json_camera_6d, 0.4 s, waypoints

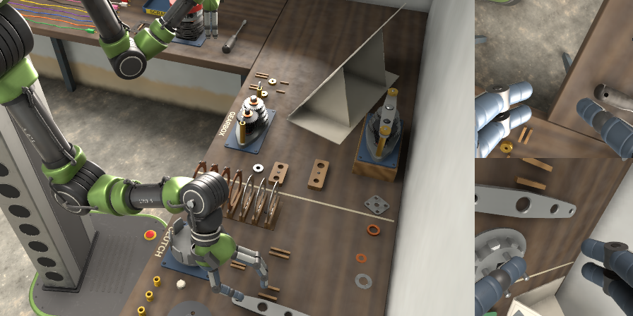R 27 272 1038, 65 71 27, 76 -58 -28, 48, tips 0 -33 145, 12 32 147, -12 32 146. L -83 -426 1635, 1 69 72, 0 -72 69, 39, tips 0 29 145, 12 -27 147, -12 -27 147. Base. Camera 1863, -1 -69 -72
{"right": {"position": [0.027, 0.272, 1.038], "rotation": [0.047, -0.387, 0.921, 0.762, -0.583, -0.284], "gripper": 0.048, "thumb": [0.000, -0.033, 0.145], "index": [0.012, 0.032, 0.147], "middle": [-0.012, 0.032, 0.146]}, "left": {"position": [-0.083, -0.426, 1.635], "rotation": [-1.000, 0.003, 0.008, 0.003, -0.719, 0.695], "gripper": 0.039, "thumb": [0.000, 0.029, 0.145], "index": [0.012, -0.027, 0.147], "middle": [-0.012, -0.027, 0.147]}, "base": [0.000, 0.000, 0.000]}

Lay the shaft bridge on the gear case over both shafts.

{"right": {"position": [0.053, 0.283, 1.042], "rotation": [0.451, -0.647, 0.615, 0.588, -0.303, -0.750], "gripper": 0.048, "thumb": [0.000, -0.033, 0.145], "index": [0.012, 0.032, 0.147], "middle": [-0.012, 0.033, 0.147]}, "left": {"position": [-0.083, -0.426, 1.635], "rotation": [-1.000, 0.003, 0.008, 0.003, -0.720, 0.694], "gripper": 0.039, "thumb": [0.000, 0.029, 0.145], "index": [0.012, -0.027, 0.147], "middle": [-0.012, -0.027, 0.147]}, "base": [0.000, 0.000, 0.000]}
